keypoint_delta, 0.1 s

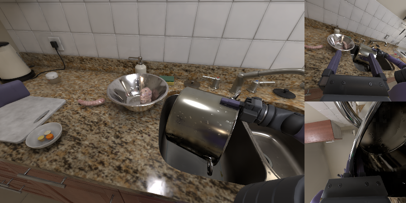R 245 268 333, -83 1 55, 1 100 -1, 6. L -176 81 120, 44 7 90, 88 -26 -41, 68. Head -34 38. Camera 1315, 0 62 78, 100 0 0

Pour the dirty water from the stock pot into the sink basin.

R505509494506477502502465505 L500500500500500499500500499
